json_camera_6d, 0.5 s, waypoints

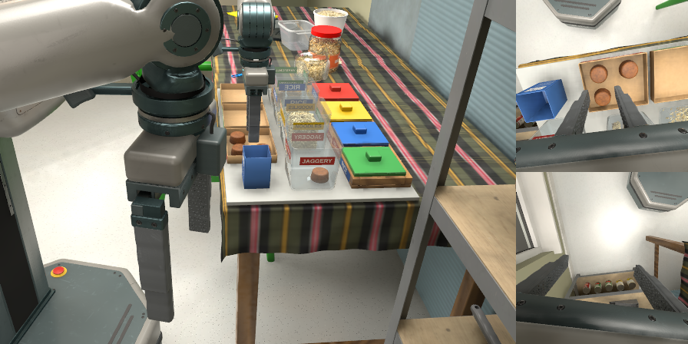R -82 95 529, -4 85 53, 17 -51 84, 128. L -13 -96 1158, -3 85 52, -9 -52 85, 49. Base. Camera 607, 4 -85 -52
{"right": {"position": [-0.082, 0.095, 0.529], "rotation": [-0.985, -0.125, 0.123, 0.170, -0.513, 0.842], "gripper": 0.128}, "left": {"position": [-0.013, -0.096, 1.158], "rotation": [-0.995, 0.021, -0.095, -0.092, -0.524, 0.847], "gripper": 0.049}, "base": [0.000, 0.000, 0.000]}

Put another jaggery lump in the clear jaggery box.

{"right": {"position": [-0.082, 0.095, 0.529], "rotation": [-0.985, -0.125, 0.123, 0.170, -0.513, 0.842], "gripper": 0.128}, "left": {"position": [-0.016, -0.071, 1.176], "rotation": [-0.994, 0.015, -0.108, -0.100, -0.528, 0.843], "gripper": 0.049}, "base": [0.000, 0.000, 0.000]}
